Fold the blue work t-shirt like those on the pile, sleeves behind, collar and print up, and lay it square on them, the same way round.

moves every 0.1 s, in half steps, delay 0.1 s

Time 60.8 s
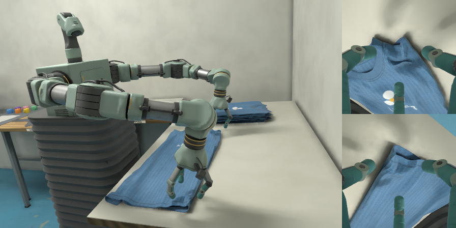C516 R496601408475596509409473532076t500453647i539523647m461523647e442526405 L545600546484599506593517467075t500546646i539477647m460477647e504530591

R496440505496494483500 L493438499496494489500
R498450509498488490500 L490446494498486493500
R501460514501480496500 L482456490500480497500
R503460521503476497500 L474460484501476498500
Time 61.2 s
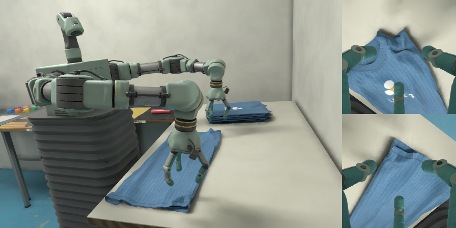C516 R496590409485599505406485530075t500454647i539523647m461523647e435519399 L545590546491600503595509469075t500546646i539477647m460477647e502524597

R505462531503472497500 L464462478501472498500
R508464538501472498500 L458464472501472498500
R505474531501480498500 L467474480500478500500
R501486517 L481486489
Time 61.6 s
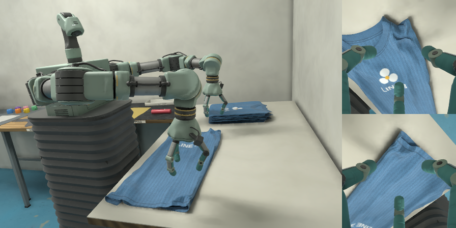C516 R498584413487599503402486515075t500454647i539523647m461523647e436515400 L540583542492600502599508485075t500546646i539477647m460477647e502522598

hold
hold
hold
hold
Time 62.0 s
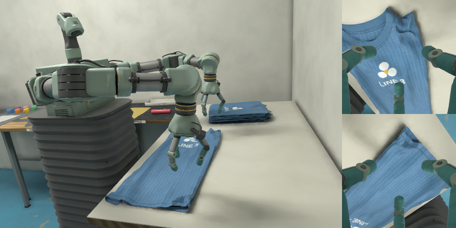C516 R498582416487599503401487510075t500454647i539523647m461523647e437514401 L537582540492600502599509490075t500546646i539477647m460477647e502521598

hold
hold
R496498499 L497498500
hold
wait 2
